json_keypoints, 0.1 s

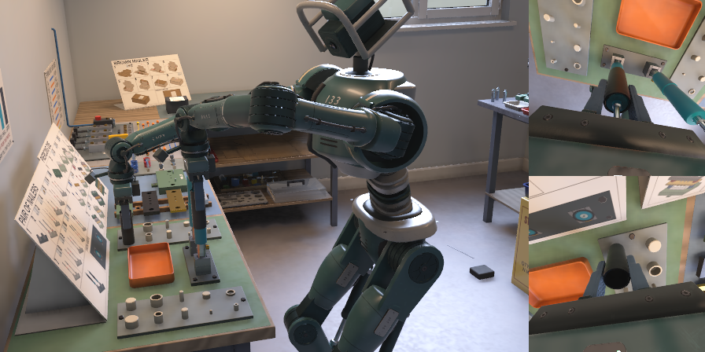R 641 -175 854, 0 -1 -100, 1 -100 1, 33. L 459 57 979, -1 0 -100, 2 -100 0, 33. Base. Camera 581 1391 1498, -20 -92 -33, -98 22 -3
{"right": {"points": [640.9, -174.1, 974.0, 640.8, -148.4, 853.8, 641.3, -201.7, 854.3]}, "left": {"points": [459.5, 56.8, 1098.8, 459.3, 30.4, 978.8, 458.5, 83.7, 978.9]}, "base": [0.0, 0.0, 0.000]}

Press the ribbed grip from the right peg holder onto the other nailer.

{"right": {"points": [640.9, -174.1, 973.7, 641.2, -165.2, 853.6, 641.3, -185.2, 853.8]}, "left": {"points": [459.5, 57.5, 1101.8, 458.6, 47.7, 981.8, 458.3, 67.8, 981.8]}, "base": [-0.1, 0.0, 0.000]}
